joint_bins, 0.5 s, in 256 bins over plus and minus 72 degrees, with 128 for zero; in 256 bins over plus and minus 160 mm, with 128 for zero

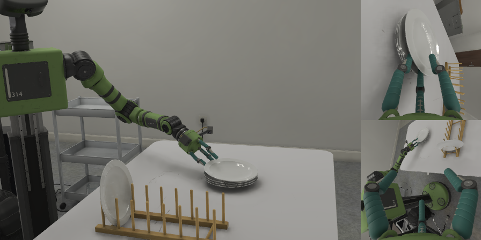R joints 88 47 -49 85 -52 91 -24, 480 -131 464, -3 82 -57, 96 -13 -23, 102. L joints -21 38 25 97 -147 29 101, 468 565 58, 83 30 -46, 43 16 89, 40. Torso joints 698. Camera 1728 -178 598, -87 43 -25, 45 89 -4

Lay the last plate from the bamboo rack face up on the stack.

128 128 128 128 128 128 128 255 116 143 139 141 157 162 133 110 128
